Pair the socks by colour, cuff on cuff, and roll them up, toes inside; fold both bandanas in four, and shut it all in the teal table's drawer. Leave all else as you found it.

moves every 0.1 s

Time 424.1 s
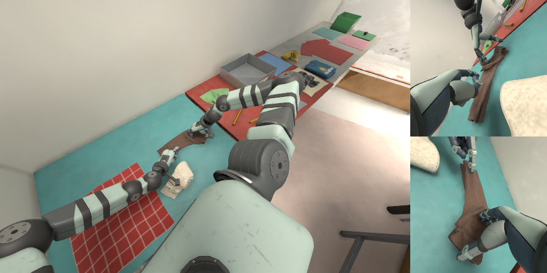C558 R492665351515599497403516521081t513491604i518587605m504588606r490588602e566573341 L459662320506593536485536408000t527435580i524408602m505466553r492468549e407588239 E448558

R487495501499501495500
R487495501499501496500
R488496500499501496500
R489496500500501497500
R493497499500500498500
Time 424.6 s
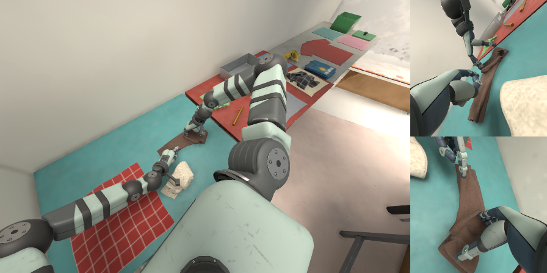C558 R486663352523597495405523522081t513491604i518587605m504588606r490588602e551562347 L459662320506593536485536408000t527435580i524408602m505466553r492468549e407588239 E448558

R498499499
R501499499500500500500
R501499499
hold
hold
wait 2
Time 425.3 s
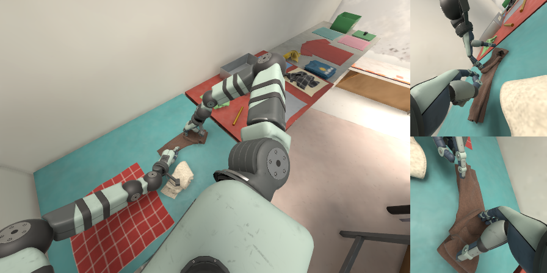C558 R486663352523597495405524522081t513491604i518587605m504588606r490588602e549562347 L459662320506593536485536408000t527435580i524408602m505466553r492468549e407588239 E448558

R500501500
R500504501
R500506502
R501505502
R505502500500501499500
